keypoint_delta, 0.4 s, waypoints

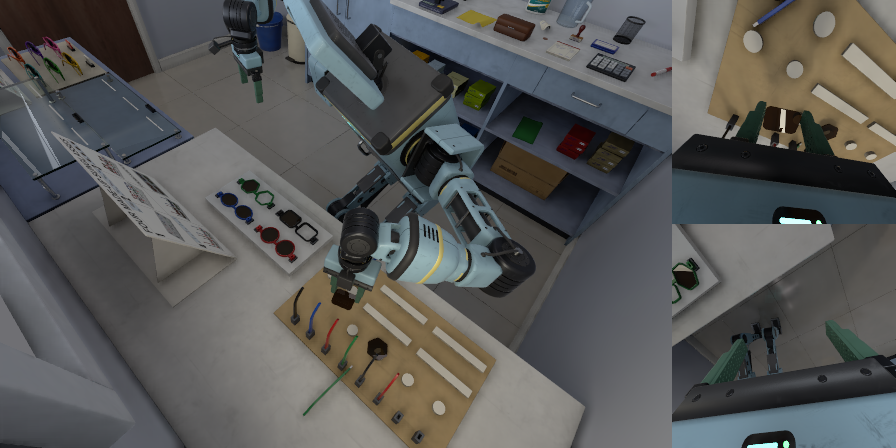R -228 589 960, 0 100 0, -52 0 86, 110. L 67 708 338, -4 99 -11, 92 -1 -40, 49. Base. Camera 793, 5 80 60, 100 -6 0

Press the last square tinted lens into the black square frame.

R500500500 L444511638484500493505500512 B500500500
